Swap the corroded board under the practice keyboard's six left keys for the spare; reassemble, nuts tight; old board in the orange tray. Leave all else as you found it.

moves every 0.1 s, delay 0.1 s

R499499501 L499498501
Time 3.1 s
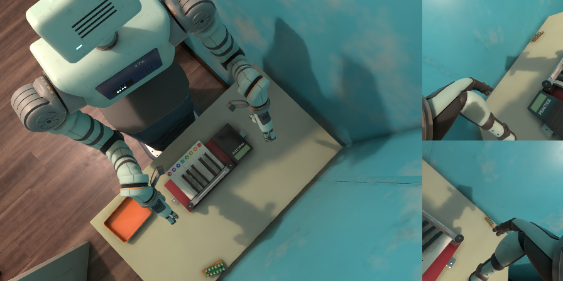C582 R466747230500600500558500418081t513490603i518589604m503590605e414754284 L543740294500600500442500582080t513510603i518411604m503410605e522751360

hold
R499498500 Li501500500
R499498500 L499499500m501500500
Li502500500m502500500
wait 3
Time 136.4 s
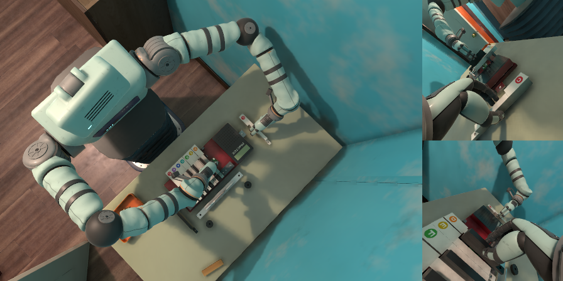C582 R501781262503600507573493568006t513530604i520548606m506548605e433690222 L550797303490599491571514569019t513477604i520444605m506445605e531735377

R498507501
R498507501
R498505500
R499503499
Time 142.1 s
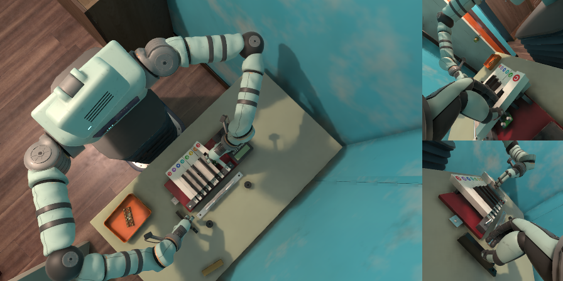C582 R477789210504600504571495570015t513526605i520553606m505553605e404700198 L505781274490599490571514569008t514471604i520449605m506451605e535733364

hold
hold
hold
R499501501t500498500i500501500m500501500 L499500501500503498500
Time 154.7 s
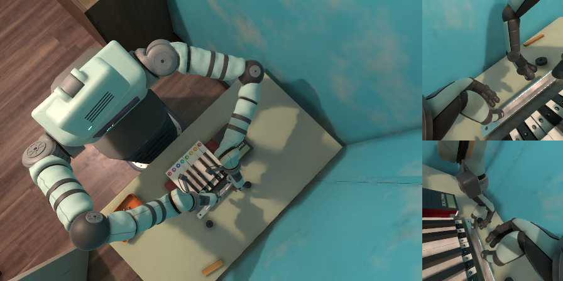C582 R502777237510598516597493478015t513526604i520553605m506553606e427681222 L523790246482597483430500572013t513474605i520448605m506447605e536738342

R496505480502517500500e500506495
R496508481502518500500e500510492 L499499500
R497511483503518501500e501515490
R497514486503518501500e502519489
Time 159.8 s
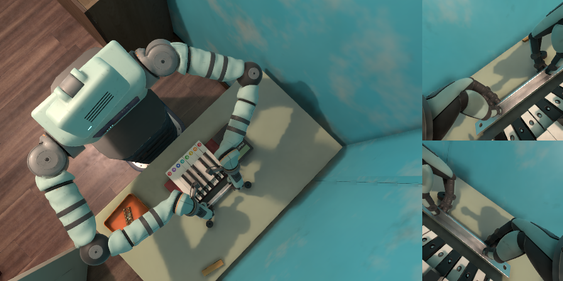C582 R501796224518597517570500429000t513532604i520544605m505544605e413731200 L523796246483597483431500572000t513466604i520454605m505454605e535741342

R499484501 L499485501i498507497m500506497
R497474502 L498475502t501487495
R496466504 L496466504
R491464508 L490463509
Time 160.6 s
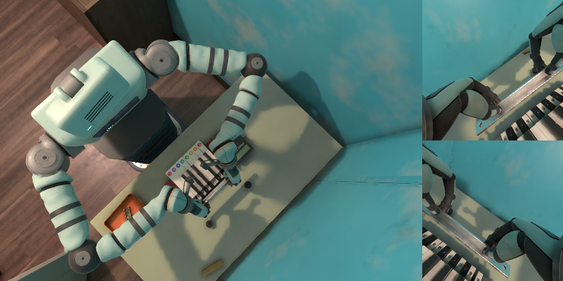C582 R495777230518597517570499429000t513532604i519544605m506543605e410718197 L517777252483597483430501572000t513466604i520454605m506454605e537731347

R490503509 L491504509
R494503505 L494502504
L497500502
hold
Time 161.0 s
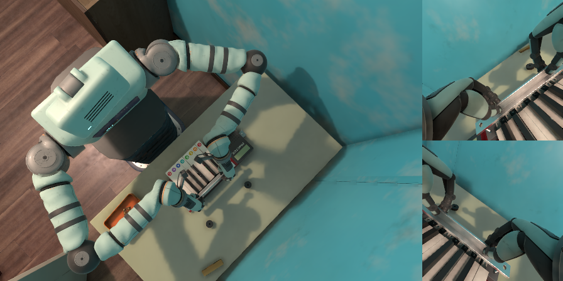C582 R491779233518597517570499429000t513532604i519544605m506543605e410719197 L514779256483597483430500572000t513466604i520454605m506454605e537731348

Rt501514495i499494498
hold
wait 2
R499500502499500499500 L499500501499499499500
R500501502498500499500 L499502502498499499500
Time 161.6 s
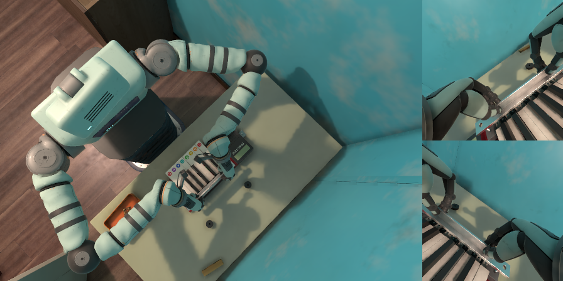C582 R491779233518597517570499429000t513532604i520544606m506544605e410719197 L514779256483597483430500572000t513466604i520454605m506454605e537732348

R500503501498500499500 L499504502498500499500
R499505501 L499505501
R499507500 L498506500
R499507500 L499507500
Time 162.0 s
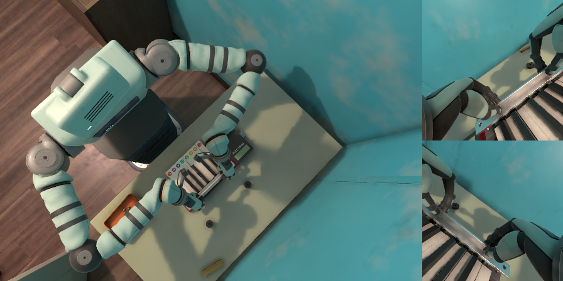C582 R491781234519597515570497429000t513532604i520544606m506544605e411721198 L514782256484597481430503571000t513466604i520454605m506454605e537734349

R499506501 L499507500
R499505501 L499506501
R499504501 L499504501
R499503501 L499502500
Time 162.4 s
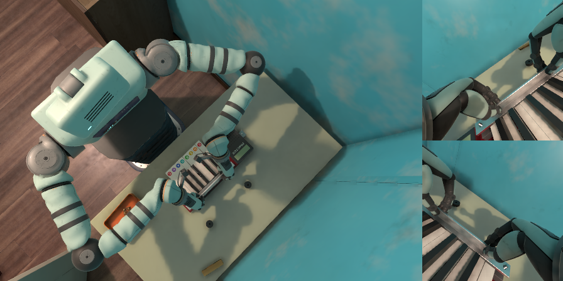C582 R492785234519597515570497429000t513532604i520544606m506544605e411724198 L514785256484597481430502571000t513466604i520454605m506454605e536736349

L499500500
hold
R499499501 L499499501
hold
hold
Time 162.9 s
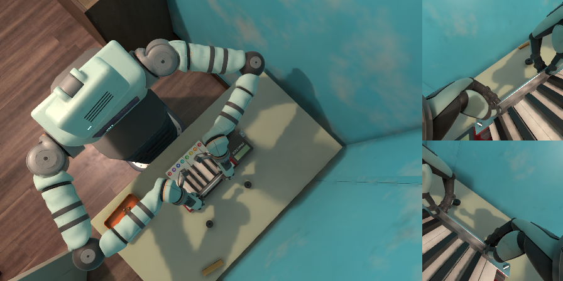C582 R492786234519597515570497429000t513532604i520544606m506544605e411724198 L514786256484597481430503571000t513466604i520454605m506454605e536737349

Rt501510496i499496498m499494497 Lt501490497i499505499m499505498
R499499501t500504499i500499499m499498499 L499500500t500497499i500502499m500502499
Rt500499500i500501500m500501500 Lt500501500i500499500m500499500
Rt500499500i500501500m500501500 Lt500501500
R499499500t500498500i500502500m500502500 Lt500501500i500498500m500498500
R499499500t500498500i500502500m500502500 Lt500502500i500497500m500497500
Rt500494500i500507500m500507500 Lt500506500i500494500m500494500
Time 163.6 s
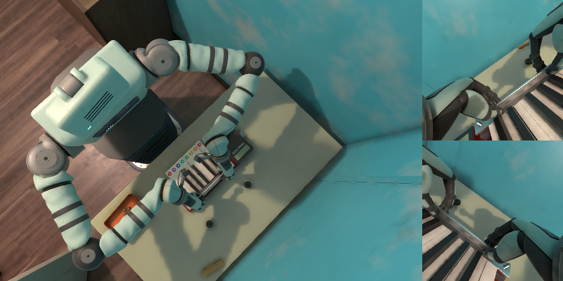C582 R491786234519597515570497429004t513530604i520546605m506546606e411724198 L514786256484597481430503571003t513468605i520452605m506452605e536737349

Rt500489500i500512500m500512499 Lt500514499i500489500m500489500
Rt500485500i500516500m499516499 Lt500519499i500485500m500486500
Rt500485500m499512500 Lt499519499i500489500
Rt499484500 Lt499518500m499494500
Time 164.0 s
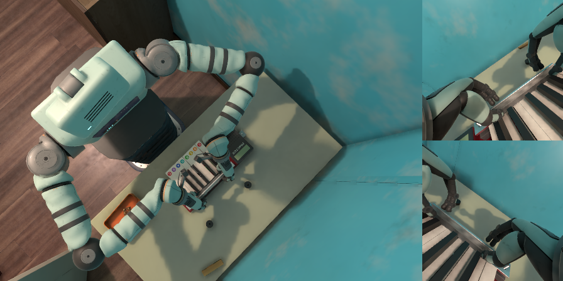C582 R492786234519597515570497429026t513521604i520560606m506560605e411724198 L514786256484597481430503571026t514478603i520439605m506439605e536737349

Rt499488500 Lt499513500
Rt500491500 Lt499509500
Rt500494500 Lt499505500
Rt500496500
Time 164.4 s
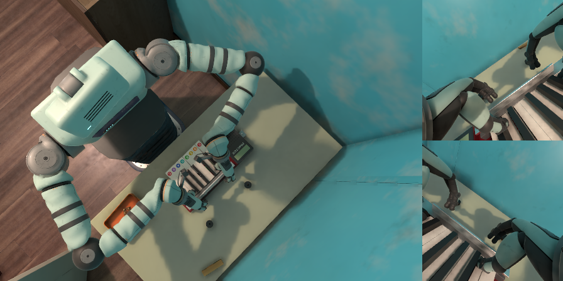C582 R491786234519597515570497429043t513509604i520564605m506564605e411724198 L514786256484597481430502571043t513492603i520436605m505436605e536737349

Rt500499500 Lt499500501
Lt499498501
Rt499502501 Lt499497501
Rt499503501 Lt499496501
Lt500496500
Rt499504500 Lt500495500
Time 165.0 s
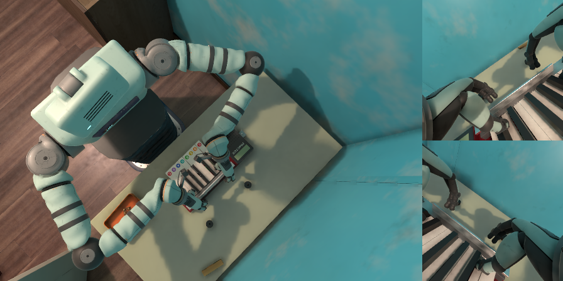C582 R491786234519597515570497429043t513508605i520564605m506564605e411724198 L514786256484597481430502571042t513491604i520436605m505436605e536737349

Lt500494500
Rt500505500 Lt499494500
Lt499494500
Rt500504500
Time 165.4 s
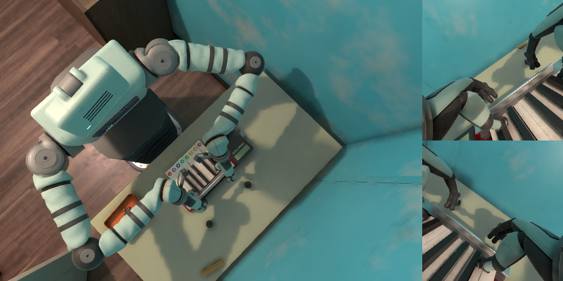C582 R491786234519597515570498429040t513512605i520564605m506564605e411724198 L514786256484597481430502571038t512486605i520436605m505436605e536737349

hold
R499497500 L499497500t500497500
R500487500500499500500 L499487500t500498500
R500477499499497500500 L501477499500498499500t500499500
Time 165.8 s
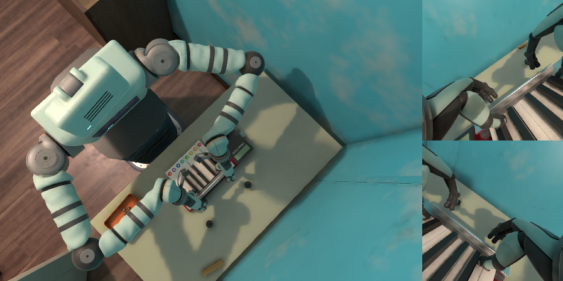C582 R492784234518597515571498429038t513514605i520564605m506564605e411723198 L514784256484597481430502571034t513483605i520436605m505436605e537736349

R501479494498491500500e493484497 L507478497503494498500t500502500
R503487488497486501500 L515486494505490497500
R506493483496483501500 L526493488506488497500t500502500e500490480
R506496481497482501500 L535497484506488497500
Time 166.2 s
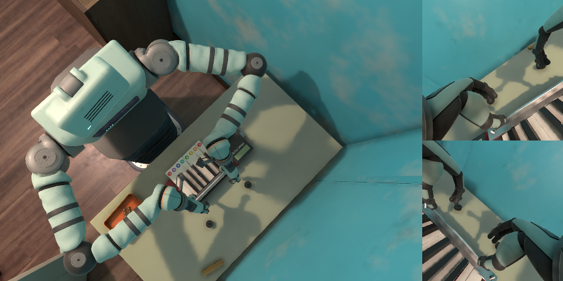C582 R493778230515598514581496441037t513514605i520564605m505564605e408718196 L519778254488598484423501563036t512484605i520436605m505436605e537731345

R506497481497482501500 L538501483506488497500
R506498482496482501500 L536506485506487496500
R506498482496482501500 L529516488506487496500
R506499482496482501500 L521524491506488496500
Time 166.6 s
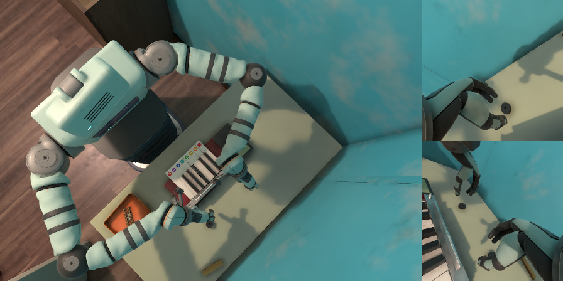C582 R496777220509599512595496469037t513514605i520564605m505564605e403716195 L537782247496600494411499546036t512485605i520436605m505436605e536731333

R506501482496482500500 L512528495505490496500
R506502483496482500500 L504527498504491497500
R505505484496482501500 L501517500
R505508485496482501500 L499506500501498499500
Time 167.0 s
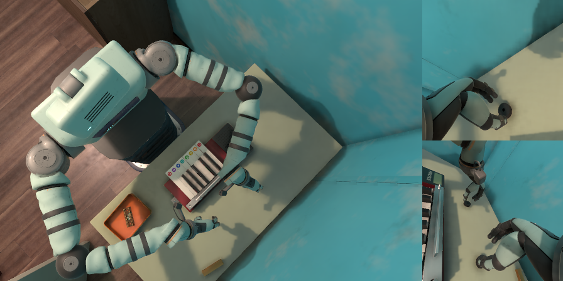C582 R499779213505599509600495492037t513514605i520564605m505564605e403716195 L540792245499600500406500534036t512485605i520436605m505436605e533735327

R505512488496482501500
R503514490496482501500
R502516493496482500500
R501518496496482500500
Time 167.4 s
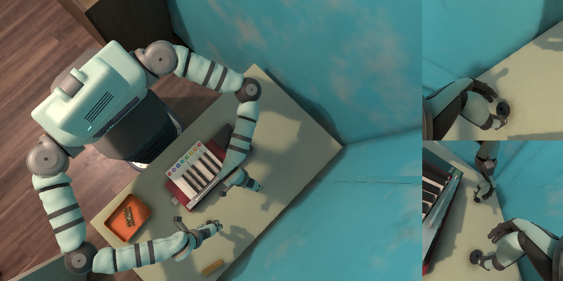C582 R501785208502600505598497519037t513514605i520564605m505564605e406723196 L541793245500600500406500533036t512485605i520436605m505436605e533736326

R500518498496484501500
R500516500497487501500
R499509501498492500500
R499503501
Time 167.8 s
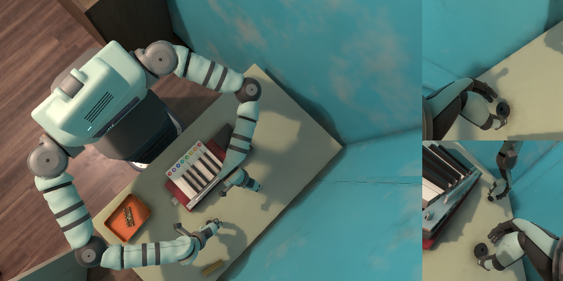C582 R501793206500600501591499541037t513514605i520564605m505564605e409733198 L541793245500600500406500534036t512485605i520436605m505436605e533736326

hold
hold
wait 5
R499498502
hold
